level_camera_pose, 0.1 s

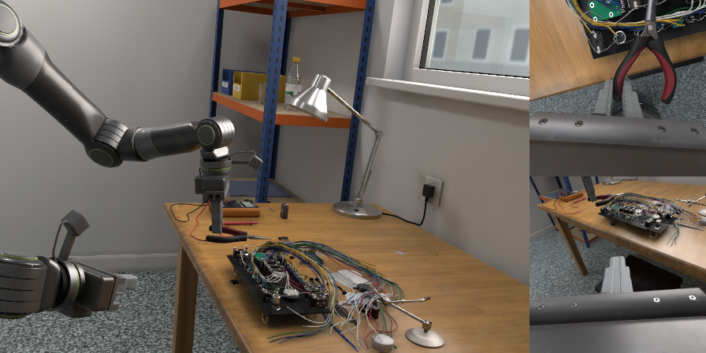R -179 361 796, 48 29 83, 87 0 -50, 0. L -69 376 1161, 10 99 0, -2 0 -100, 13. Camera 488, 2 21 98, 100 -10 0
R455590449548529583587500450000 L483594540510599500498500400013

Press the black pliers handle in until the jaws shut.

L482595553510599501511500401000
